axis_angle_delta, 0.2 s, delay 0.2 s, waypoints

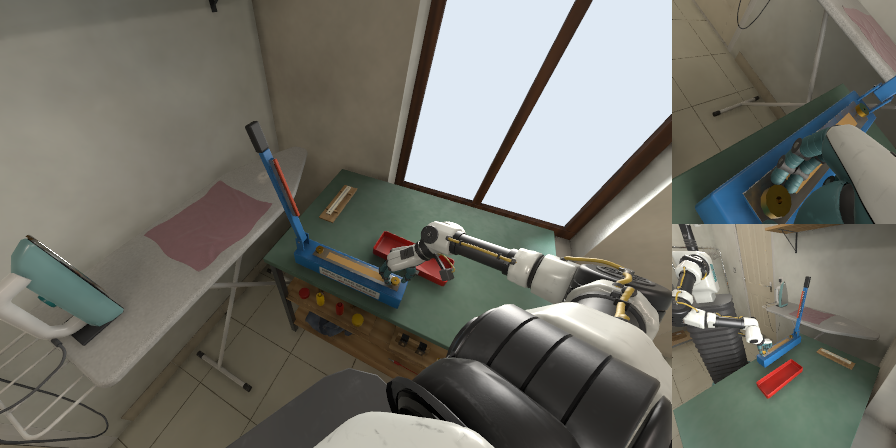R 309 -433 97, -1 0 -100, 59 81 -1, 31, tips 15 24 124, 24 70 125, 6 70 125, -10 41 63, -22 40 56. Base. Head -33 46. Camera 57 -50 792, 58 -37 -72, -54 -84 0

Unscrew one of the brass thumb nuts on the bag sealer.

position: 0.0 0.0 0.0; rotation: 0.00 -0.02 -1.00 28.2; gripper: 3.1; thumb: 0.0 0.0 0.0; index: 0.0 0.0 0.0; middle: 0.0 0.1 0.1; ring: 0.0 0.0 0.2; little: 0.0 0.0 0.0
base: 0.0 0.1 0.0
head: 0.6 -0.1
